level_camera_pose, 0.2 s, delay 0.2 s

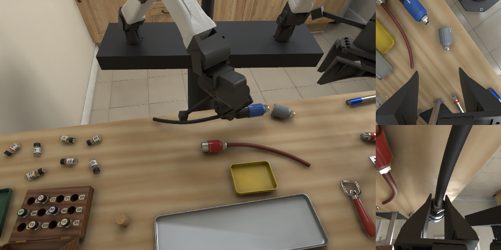R 123 508 398, 59 79 17, -18 -7 98, 23. L 352 372 428, -16 98 -14, 43 20 88, 70. Camera 1344, -1 82 58, 100 1 0
R531627349559579517482493598023 L588593357484598486543520588070

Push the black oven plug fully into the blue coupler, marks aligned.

R531631349559579516482493598013 L589593357484598485544520587069
